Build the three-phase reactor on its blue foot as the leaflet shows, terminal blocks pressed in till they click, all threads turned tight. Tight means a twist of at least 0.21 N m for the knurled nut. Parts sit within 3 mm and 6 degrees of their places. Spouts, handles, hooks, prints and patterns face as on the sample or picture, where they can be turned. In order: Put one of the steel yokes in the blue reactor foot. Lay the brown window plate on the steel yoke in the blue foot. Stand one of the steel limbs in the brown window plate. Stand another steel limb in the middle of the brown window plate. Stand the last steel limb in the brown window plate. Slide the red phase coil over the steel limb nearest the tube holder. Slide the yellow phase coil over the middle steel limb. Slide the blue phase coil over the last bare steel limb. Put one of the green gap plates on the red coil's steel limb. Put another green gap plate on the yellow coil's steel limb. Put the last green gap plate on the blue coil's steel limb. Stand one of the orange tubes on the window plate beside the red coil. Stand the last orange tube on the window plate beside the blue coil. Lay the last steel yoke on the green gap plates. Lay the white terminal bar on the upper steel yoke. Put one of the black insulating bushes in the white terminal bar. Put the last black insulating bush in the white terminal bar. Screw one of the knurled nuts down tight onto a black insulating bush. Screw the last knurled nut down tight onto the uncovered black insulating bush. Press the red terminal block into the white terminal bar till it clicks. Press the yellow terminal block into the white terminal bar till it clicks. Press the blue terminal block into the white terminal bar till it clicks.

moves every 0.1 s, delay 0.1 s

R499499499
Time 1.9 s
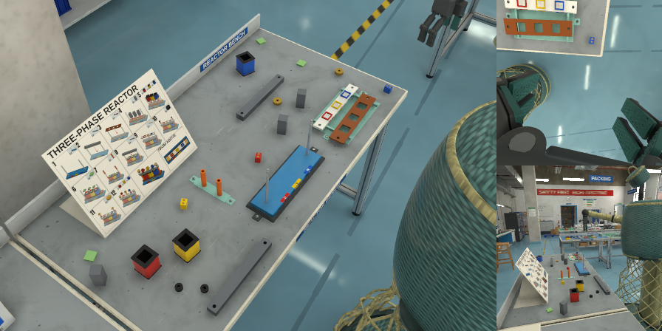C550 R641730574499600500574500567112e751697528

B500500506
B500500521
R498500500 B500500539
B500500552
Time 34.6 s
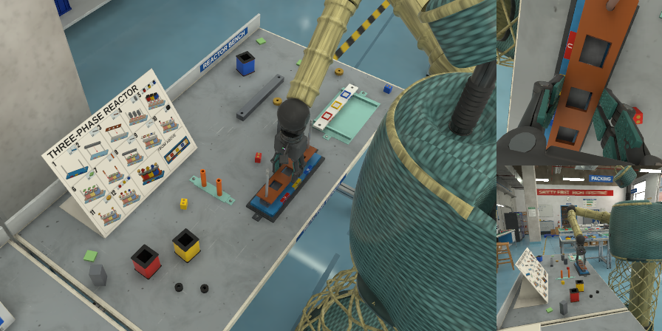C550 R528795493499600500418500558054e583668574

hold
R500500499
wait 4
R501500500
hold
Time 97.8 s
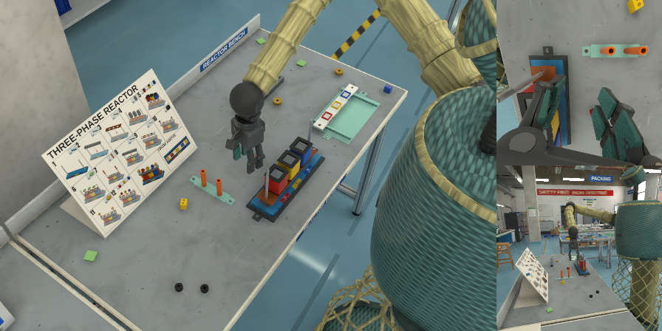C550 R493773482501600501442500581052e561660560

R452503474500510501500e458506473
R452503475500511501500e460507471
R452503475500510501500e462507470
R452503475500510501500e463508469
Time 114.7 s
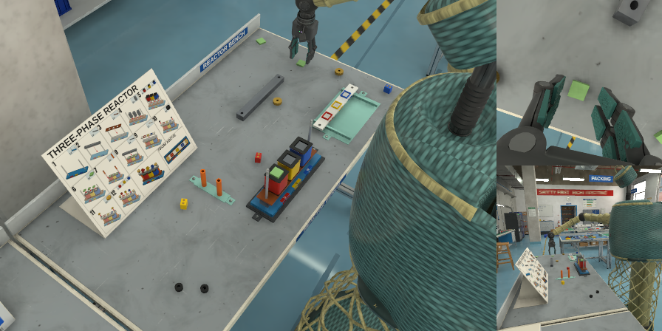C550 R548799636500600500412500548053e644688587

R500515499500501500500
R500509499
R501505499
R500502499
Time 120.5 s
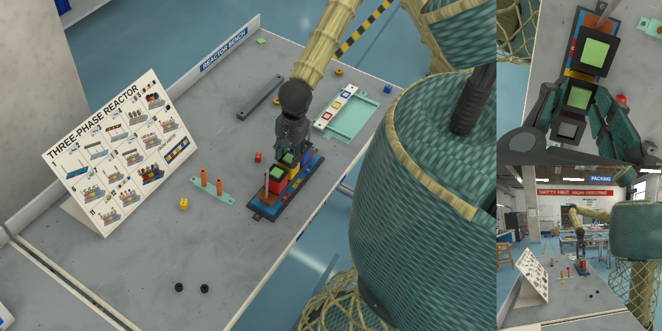C550 R528777493500600500418500557043e592663578

R499479507e516490502
R498476523500502500500e530489505
R496480540500503500500e541493508
R495491550500504500500e542500509
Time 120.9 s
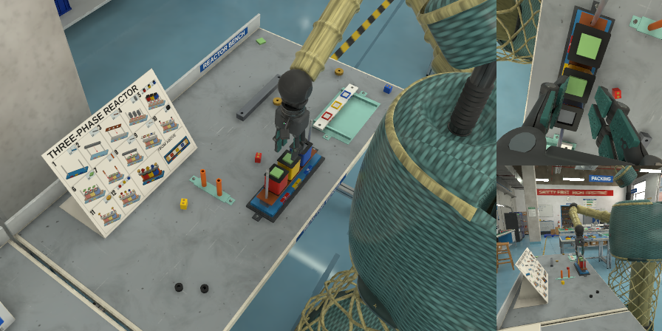C550 R527769500500600500419500559043e604659580

R494500553500504500500e537506508
R494505553500503500500e533508507
R494508553501503500500e527510506
R495509553501503500500e524511505
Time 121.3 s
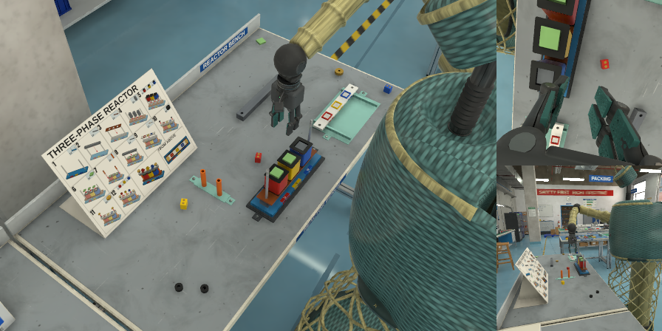C550 R525769523500600499423500563043e619663583

R494509553501503500500e520509504
R494509553501504500500e518510504
R494509553500504500500
R495509552500503500500
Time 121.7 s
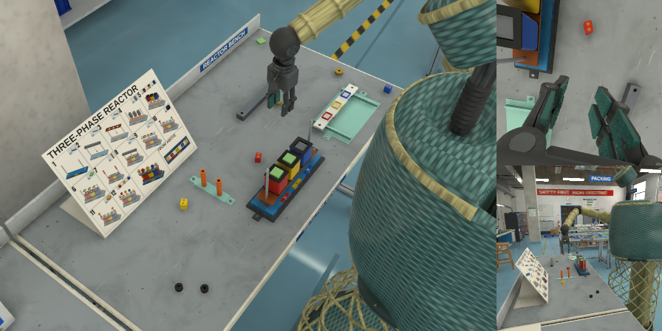C550 R522773546500600499426500567043e627667585

R494509553501503500500e508508502
R494509553501503500500e505509502
R494509552501503500500e503509502
R495509552501504500500e501509502
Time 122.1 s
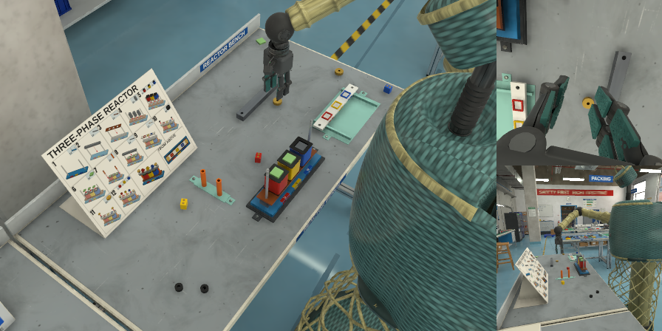C550 R520777570500600499429501571043e629671586

R495509553501504500500e499510502
R494508553501503501500e497510502
R494508553501503501500e494511502
R494508552501503500500e491511502
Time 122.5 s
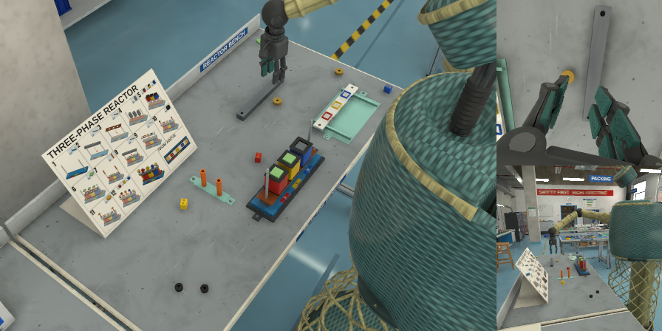C550 R518781593500600499433501574043e628676587

R494509552501504500500
R493508552501504500500
R494509553502503500500
R494508553502503500500e481516501
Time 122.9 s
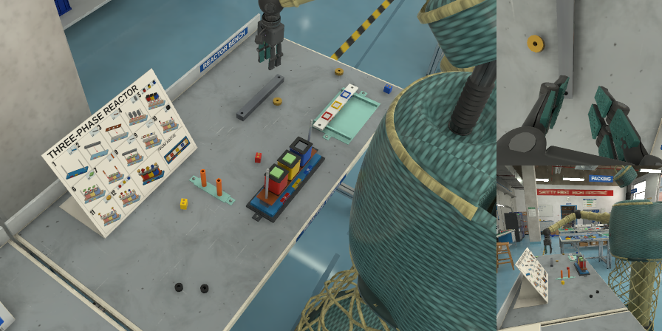C550 R515785616500600499437501578043e621680587

R494508552501503500500
R493509553501503501500
R492508553501504501500
R493508552501504500500
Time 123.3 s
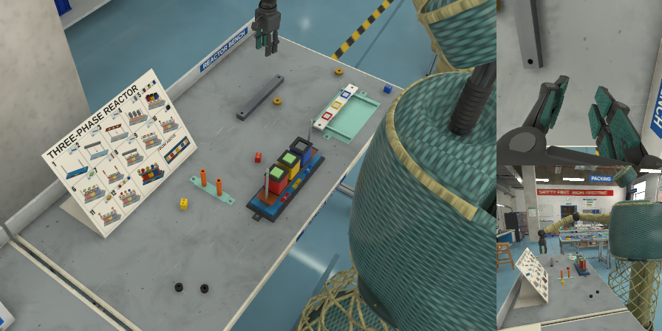C550 R513789639499600499441501581043e611688587

R493509551502503500500e464525495
R493510548502503500500e462530493
R494511544501503500500
R495513533501502500500
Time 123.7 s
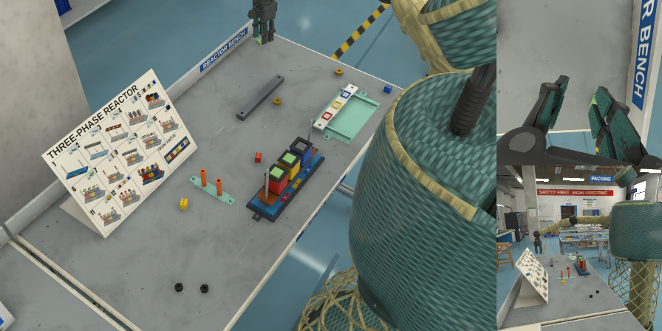C550 R511793661500600499445501583043e594701584

R495516520502501500500
R497512509
R498505502
hold
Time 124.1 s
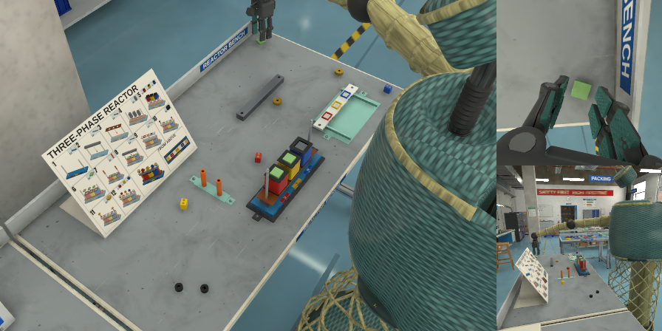C550 R510799670499600499446500584043e585709580

hold
hold
R499501499
R499507499
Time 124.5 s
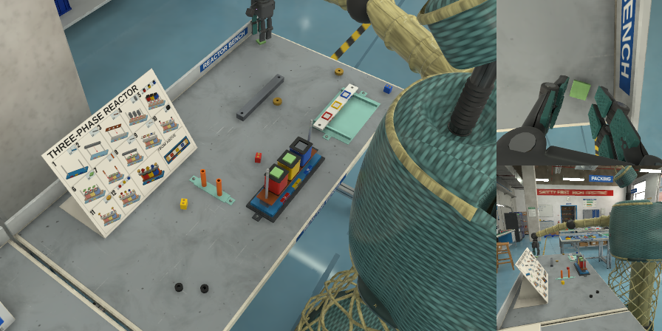C550 R510799670499600500446500584043e585709580

R498513499
R498514499
R499510499
R500505500
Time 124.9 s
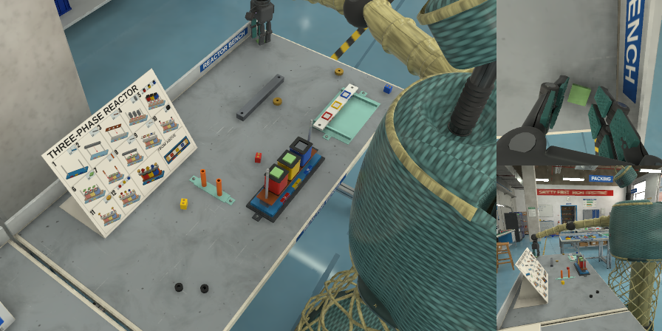C550 R509804669499600500446500584043e582713579

hold
R500501499
R500500500500500500473
hold
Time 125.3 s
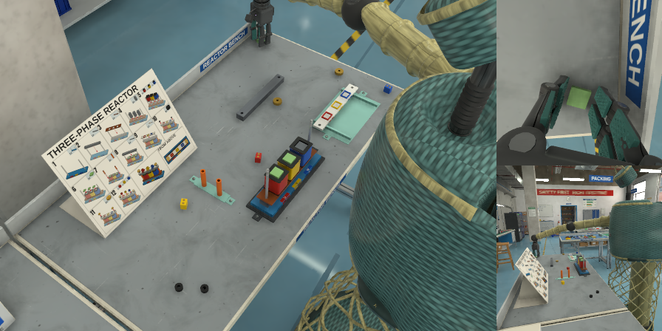C550 R509805670499600500446500584043e581714578

hold
hold
R500499499
hold
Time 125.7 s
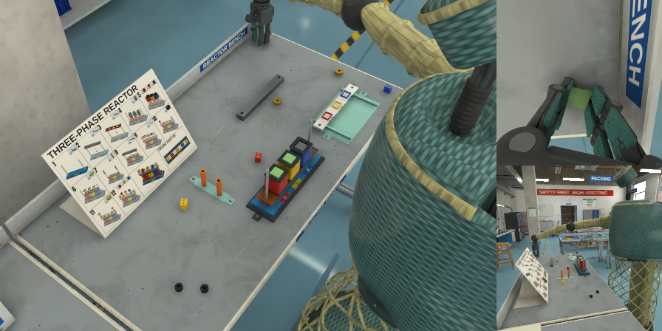C550 R509805670499600500446500584030e581714578

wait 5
R500499499
hold
hold
R501487498
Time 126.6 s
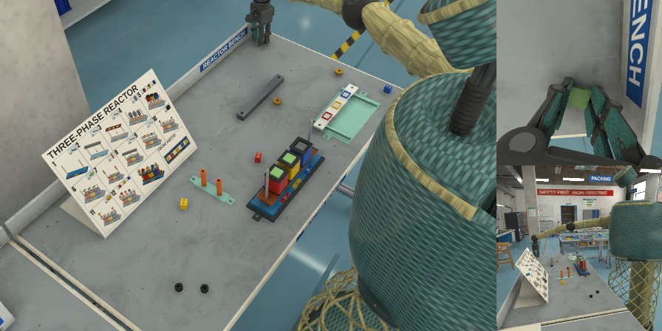C550 R510805669499600500446500584030e582714579

R501475495500499500500
R503467485500498500500e533467514
R504468473499498500500
R506471464499497500500
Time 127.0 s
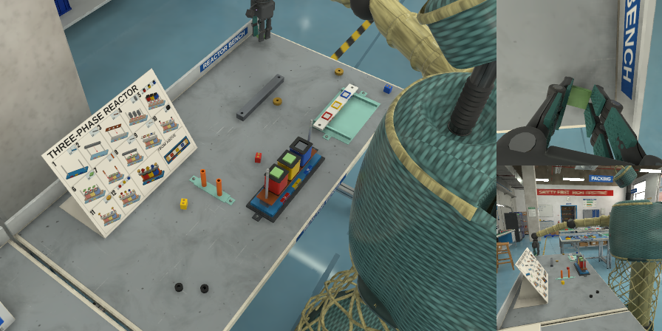C550 R510795665500600500445499583030e595700584

R508476454499497500500
R509479448499497500500
R509482445499497500500e541473504
R509485445499497500500e535481503
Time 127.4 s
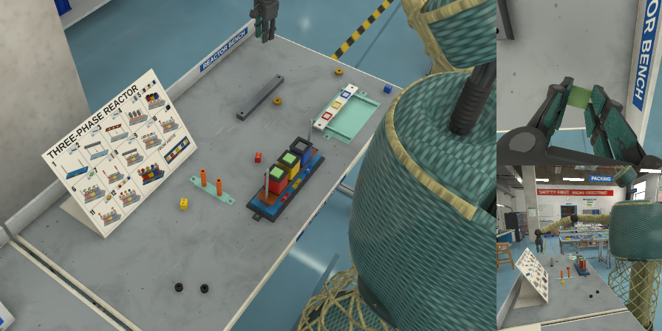C550 R514785646499600501441499581030e614685587

R508486446498496499500
R508486445498496499500
R509485445499497500500e525484499
R509485445499497500500e525486498
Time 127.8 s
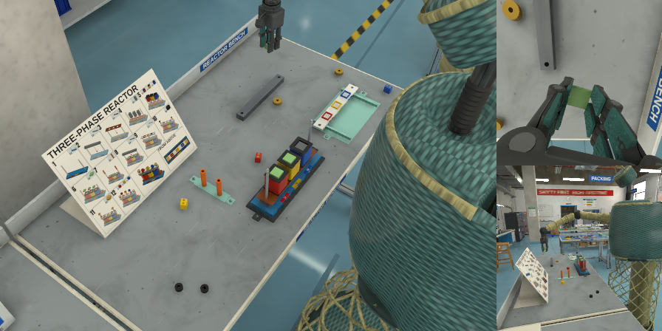C550 R518779622499600501437499577030e627677587

R509485445499497500500e520488498
R508486445499497499500e517490498
R508485445499496499500
R509485445499496499500
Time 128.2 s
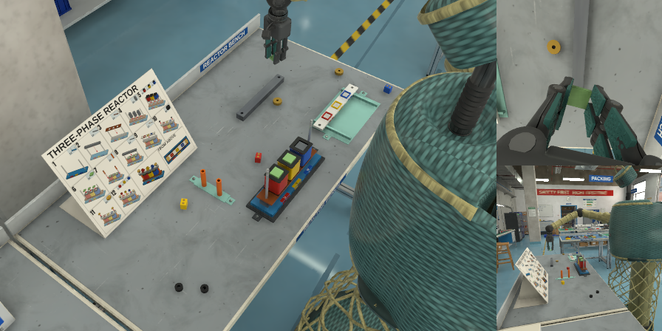C550 R522772599499600501433499574030e635672586

R509485445499497500500
R508486445499497500500e508491497
R508486445499497499500e506493498
R508486446499497499500e504492498
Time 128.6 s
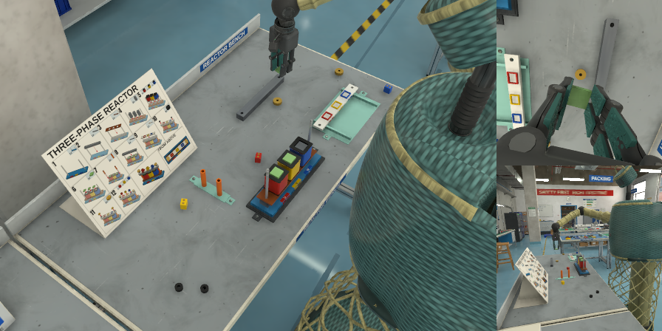C550 R526766575499600501429499571030e639667585

R509486446499497499500e500489497
R509485445499496500500e499489497
R508485445499496500500e497491498
R508485446499497499500
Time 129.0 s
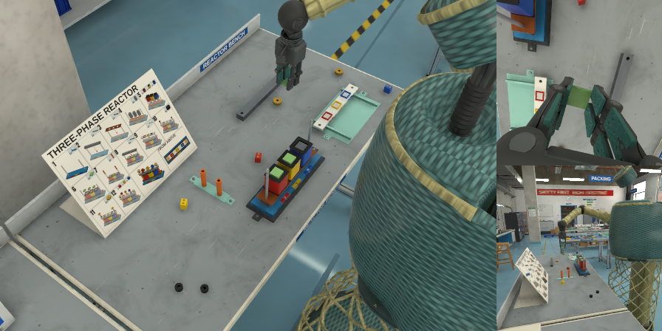C550 R530760552499600501426499567030e639662583

R508486446499497499500
R508487445499497499500e485487497
R508489445499497500500e482487496
R508498446499496500500e476490497
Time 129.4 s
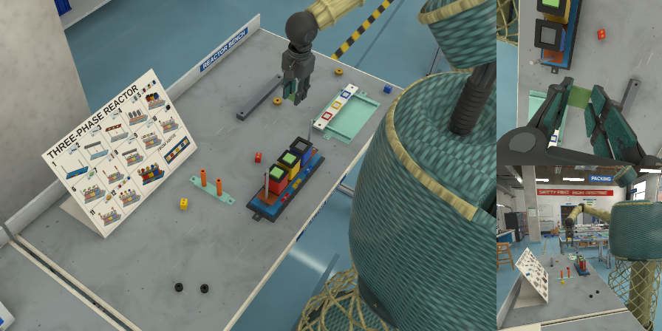C550 R534754529500600501423499564030e633656582

R508511448499496499500e468497499
R507527457499497499500
R504541471499497500500
R502544484499497500500e471521504
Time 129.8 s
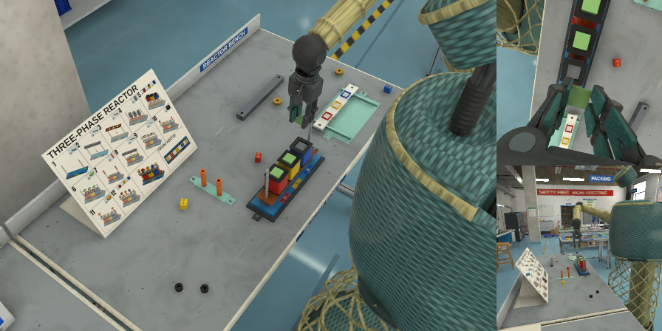C550 R537761509500600501420500560030e619657582

R501536493e482522505
R500523498
hold
R500501499
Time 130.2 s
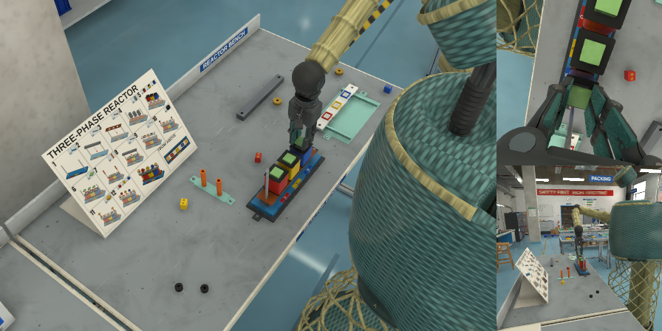C550 R538775506500600500418500558030e613664583

hold
R500500500500499500500
hold
hold
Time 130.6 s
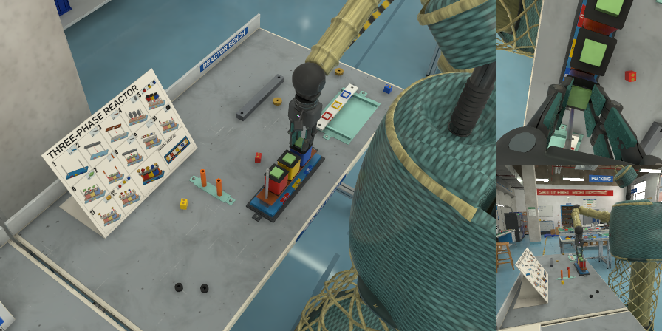C550 R538775506500600500418500557030e613664583

R500501500
R500503500
R500505500
R499504500
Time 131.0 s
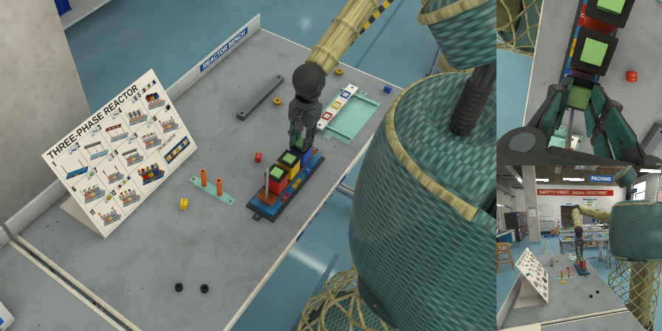C550 R538776507500600500418500557030e613664583

R499503500
R500503499
hold
hold
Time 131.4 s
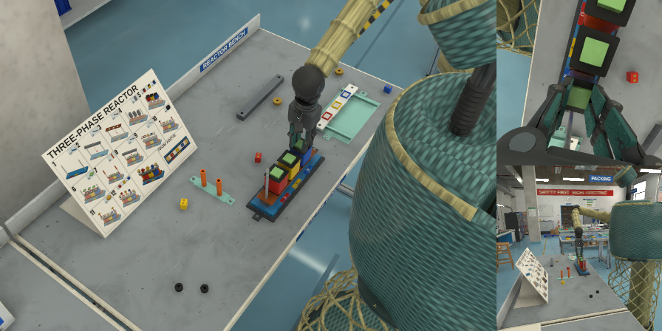C550 R538777507500600500418500557030e612665583

R500500500
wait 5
R500500499500500500513
hold
hold
hold
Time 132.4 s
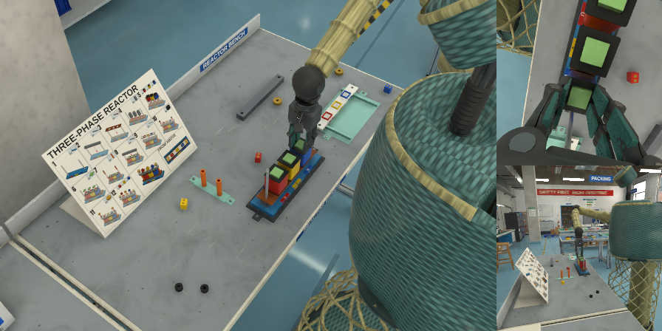C550 R538778506500600500418500557043e612665583

hold
R497493499
R493485497
R480483491e481490494
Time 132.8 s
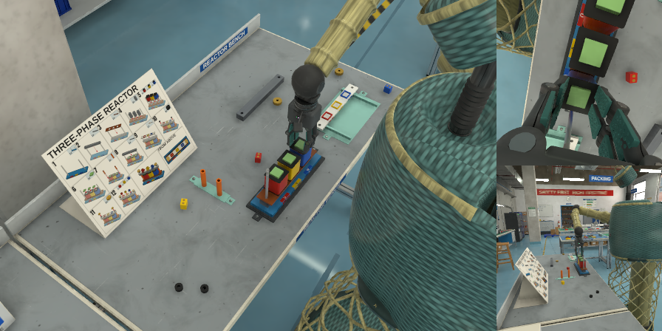C550 R536775506500600500418500557043e612663582

R465487483e462493491
R455494480e449496487
R452499479e446498484
R452501478e447501483
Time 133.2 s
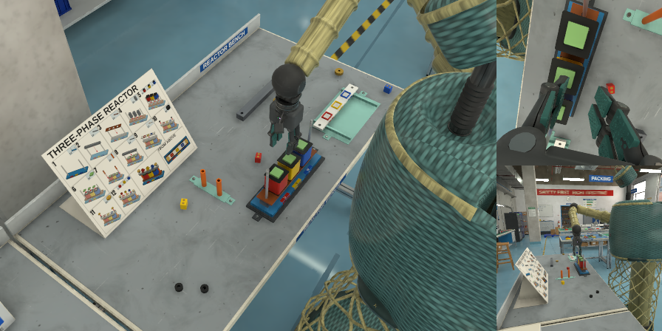C550 R519771498501600500418500557043e592660577

R453503478e450504482
R453504479e453506481
R453505479e455507480
R453506478e456509479
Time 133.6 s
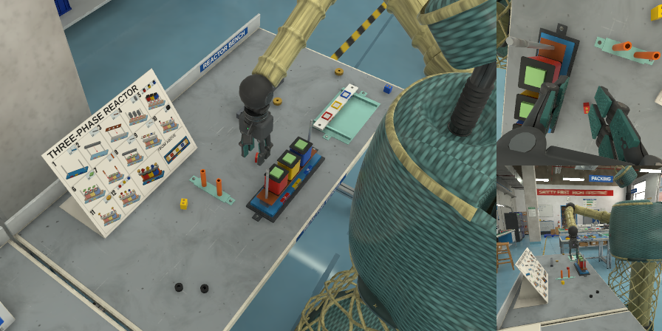C550 R499773489501600500418501557043e571662569

R453507478e458511479
R455510479e460513478
R457514481e463514478
R469518487e472515483
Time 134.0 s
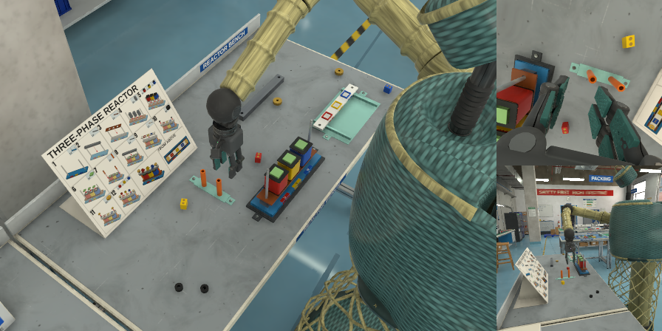C550 R479777479501600500418501557043e553668559

R484520493e484513491
R495514498e493510497
R499506500
hold
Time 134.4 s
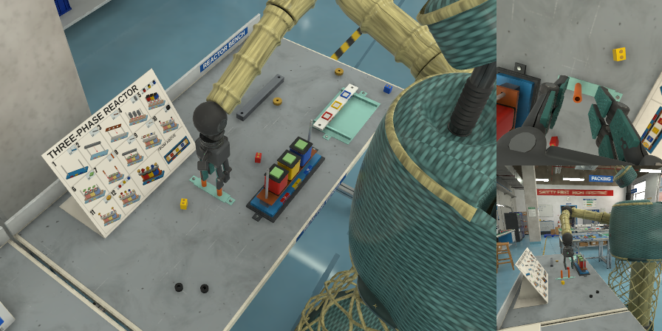C550 R475783477500600500418501557043e548672557

hold
hold
hold
R501500501
hold
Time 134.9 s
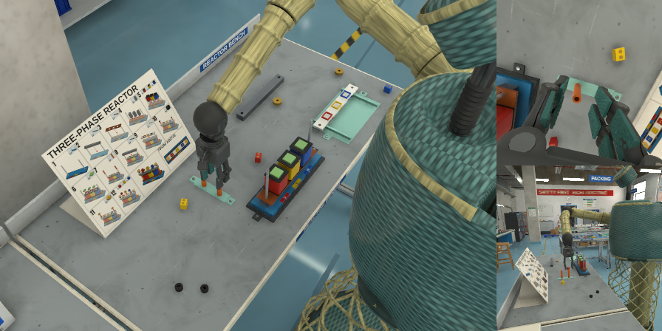C550 R475783477500600500418500557043e548672557

R500500501
hold
hold
R500511499
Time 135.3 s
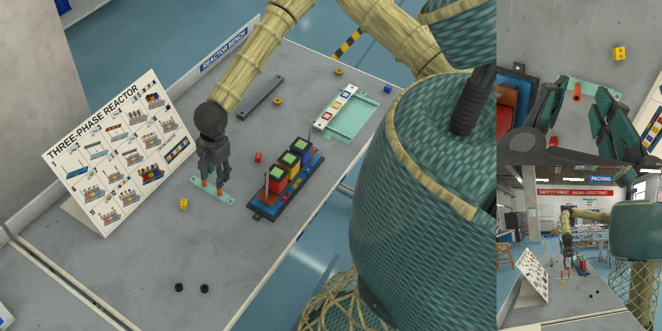C550 R475783478500600500418500557043e548672557

R500521499e494512498
R500523499e495516500
R500518500
R500510500
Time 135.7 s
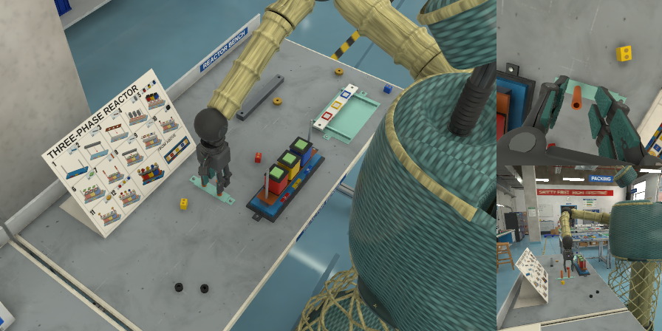C550 R475791478500600499418501557043e546677556

hold
hold
R500500500500500500460
R501500500500500500460
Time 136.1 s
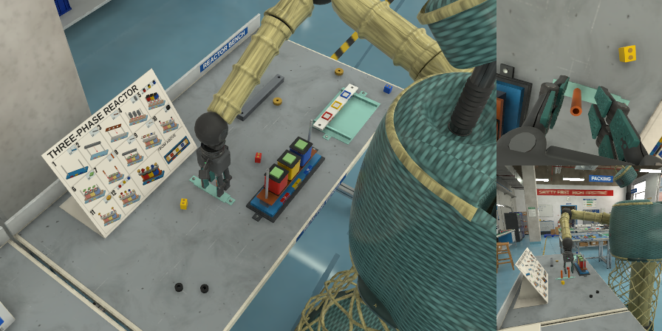C550 R474792478500600500418500557043e546678556

R501500500500500500462
hold
hold
hold
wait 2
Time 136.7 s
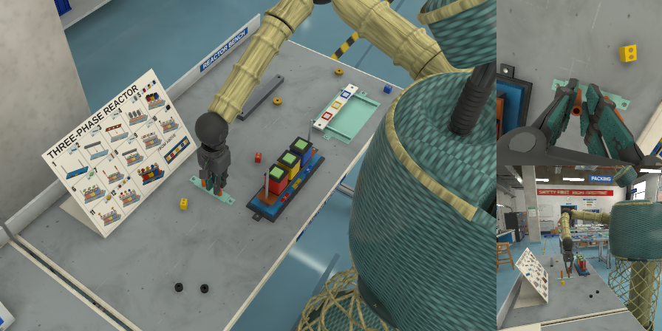C550 R475792478500600499418500557015e546677556

R499490499
R500479499e504487500
R500468499e508481502
R501462499e510477502
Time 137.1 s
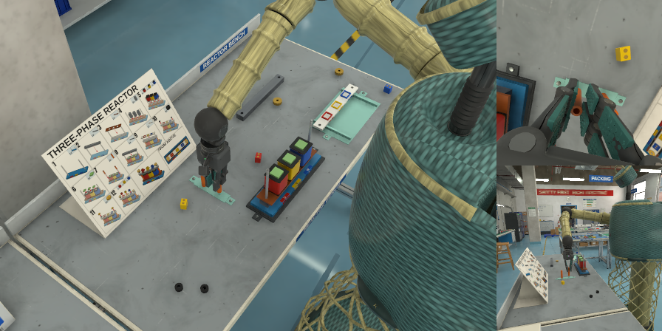C550 R475784477500600500418500557015e548673557

R504456499e513473503
R508454498e515473503
R513453495e517473504
R520456493e518474504
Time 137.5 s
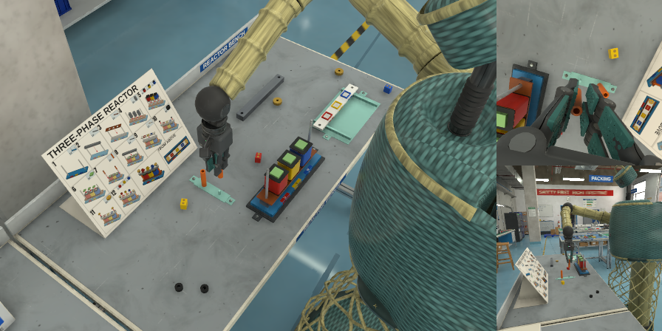C550 R478765476500600500418500557015e554661558

R528462492e520475504
R534468489e520478504
R539474488e521479505
R542478487e520481504
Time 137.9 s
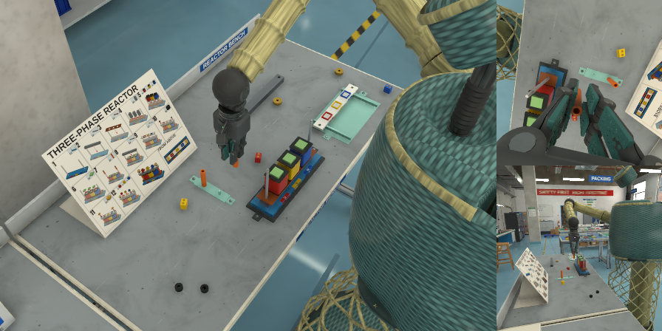C550 R492750472499600500418500557015e564650560

R543482486e520483504
R540486487e517486503
R529497491e510494503
R515507495e501502502
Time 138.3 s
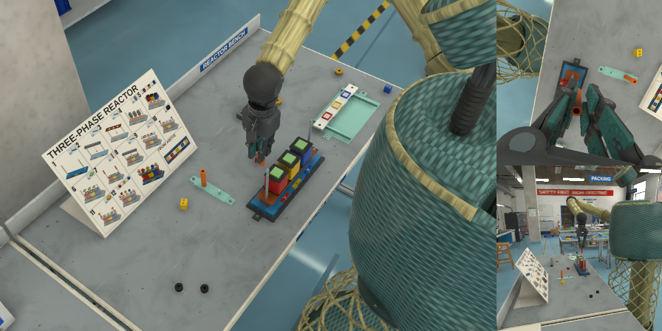C550 R509745467499600500418499557015e571644561

R506508498
R501503499
hold
hold
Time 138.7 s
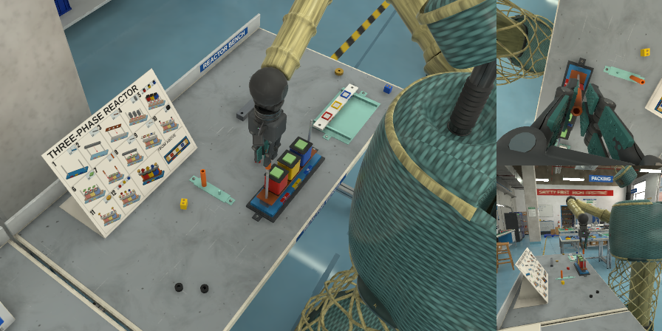C550 R510747467500600500418500557015e570645562

hold
hold
R499500499
R499500499
